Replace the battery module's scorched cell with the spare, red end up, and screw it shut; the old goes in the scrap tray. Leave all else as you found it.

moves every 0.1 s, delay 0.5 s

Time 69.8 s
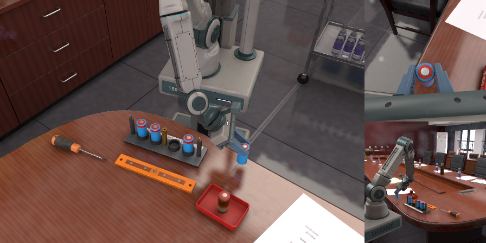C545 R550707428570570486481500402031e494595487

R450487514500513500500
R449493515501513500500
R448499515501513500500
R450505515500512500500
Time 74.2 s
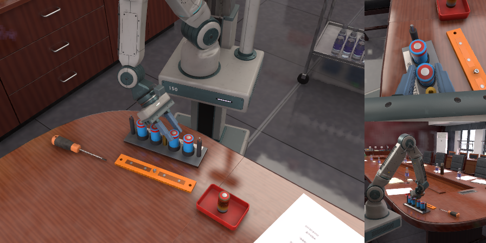C545 R497711444557569456439500421048e478592506

R498473497500499500500
R493471491500497500516
R485477480500495500500
R477490469500492500500
R472506462500490500500
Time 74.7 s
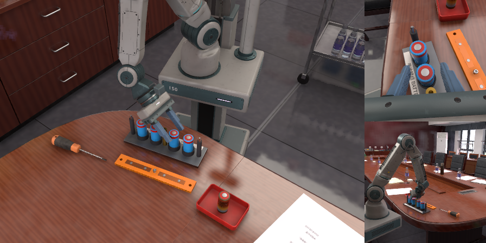C545 R497710444557569456439500420052e479591507

R473520463500490500500
R477531469500492500500
R484535479500495500500
R492535489500497500500
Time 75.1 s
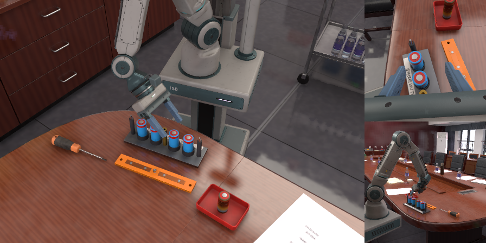C545 R494699439559570459443500418068e485588509

R497529496
R499520499
R500511500
hold
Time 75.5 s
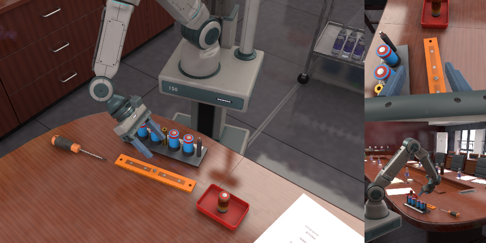C545 R482706424564570468455500411068e473600496

hold
hold
R502504499
R504509498
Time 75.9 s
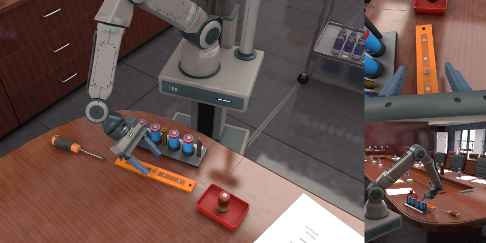C545 R480718421565570470458500409068e466609489

R505514498
R506515497
R505512497
R503507499
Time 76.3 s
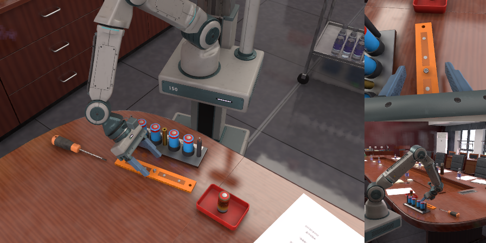C545 R480719421565570469457500410068e466610489

hold
R500500500
R500500500500500500460
R500500500500500500460
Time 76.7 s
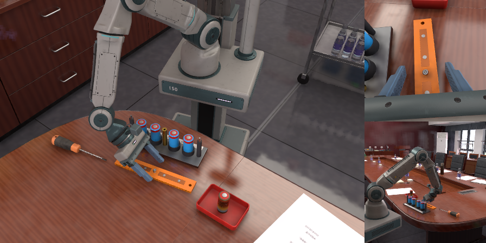C545 R482725420565570470457500410068e464613486

R500500500500500500460
R500500500500500500490
R500500500500500500490
R500500500500500500490
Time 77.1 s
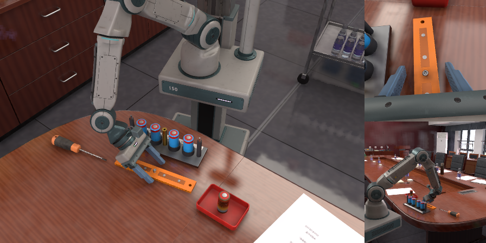C545 R483726420565570469457500410062e464614485

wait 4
R500496500
R500492500
R500484503
R501476508
R502468517
R503463524
R503462527
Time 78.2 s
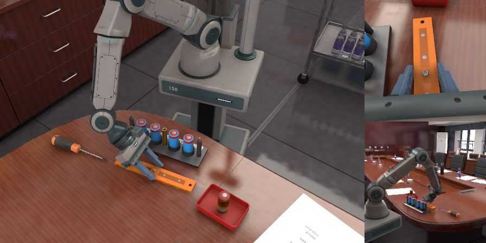C545 R483726420565570469457500410041e464614486

R503465526500500499500
R502474520
R501484513
R501493506
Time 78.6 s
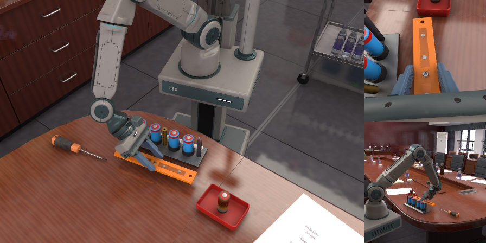C545 R483716423565570469457500410041e468606491

hold
hold
hold
R501499502
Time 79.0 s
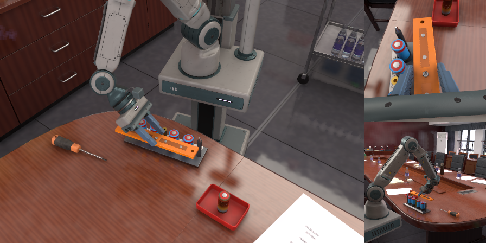C545 R485702434565569469457500410041e476595502

R502499506
R505500512
R508500517500500501500
R510500521
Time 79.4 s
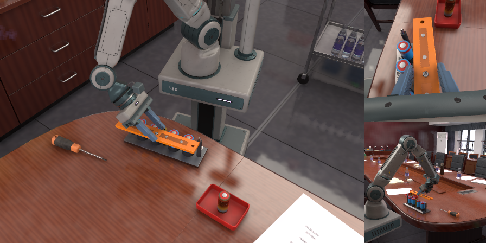C545 R485700436565569469457500410041e477594503

R510500521
R507502515501500500500
R504503508
R501503503
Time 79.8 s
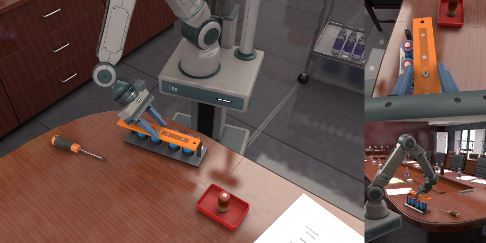C545 R486700439565569469457500410041e478592505

R500501501
hold
hold
R500501500
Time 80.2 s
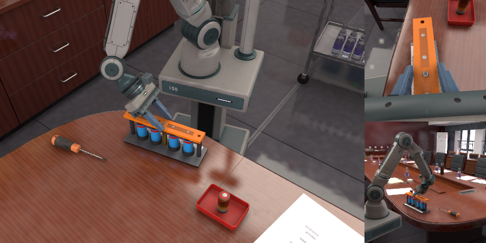C545 R490701447564570470457500410041e482589508

R500503500
R500504500
R500504500
R500504500
R500504500
R500505500
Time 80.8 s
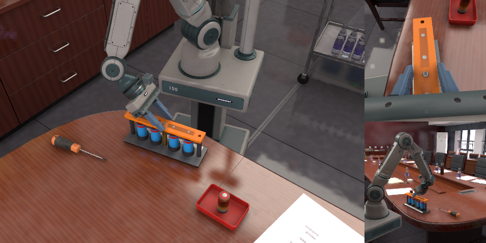C545 R490702447564570470457500410041e481590508

R500505500
R500504500e494502501
R500504500
R499504500
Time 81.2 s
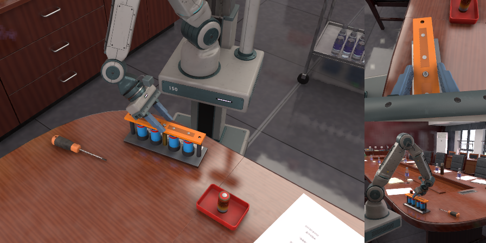C545 R490704447565570470457501409041e480591507

R499504500500500501500
R500500500
hold
hold
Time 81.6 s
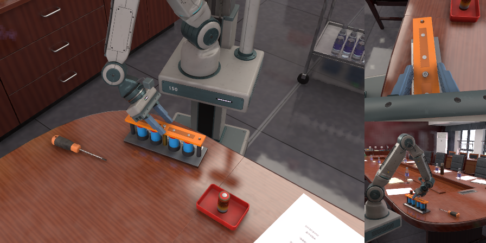C545 R490706447565570470457500410041e478592507

R500500500500500500500
hold
hold
R499500500500500500521
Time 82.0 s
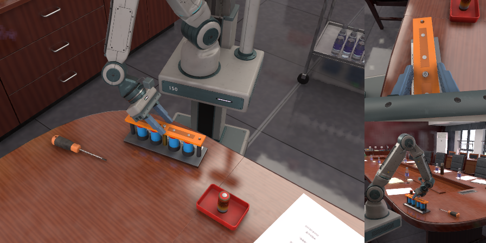C545 R490706447565570470457500410041e478592507

hold
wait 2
R500498500
R500495500
R498490500
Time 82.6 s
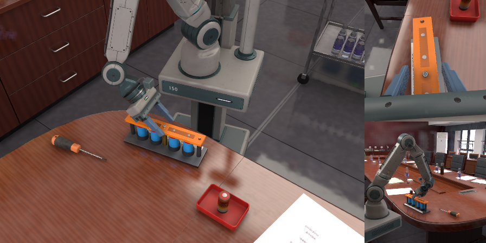C545 R490706447564570470457500410063e478592507

R492484501
R481482501500500499500
R467485501
R456490502499499498500
R448493502499499497500
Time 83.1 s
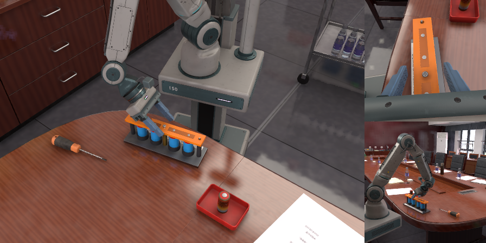C545 R490705447564570470457500410062e479591508

R445495502499499497500
R444498502499499498500
R445502502499499498500
R445505503499500497500
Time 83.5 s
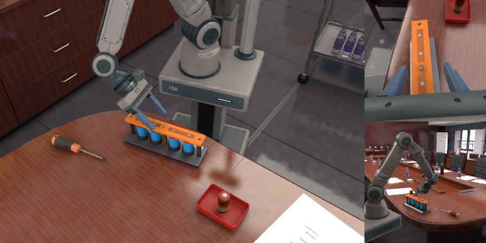C545 R482698448565570470457500409062e479590510

R445508502499500497500
R446510502499499498500
R447513502499499498500
R447516502499500498500
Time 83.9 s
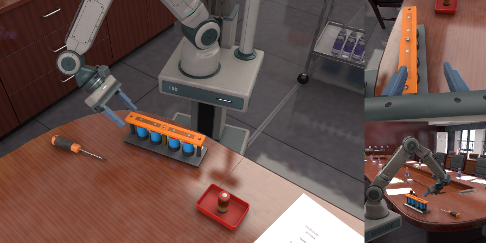C545 R458695449568567470459500409062e468597509

R447519502499500498500
R448521501499499498500
R451522501499499498500
R457522500
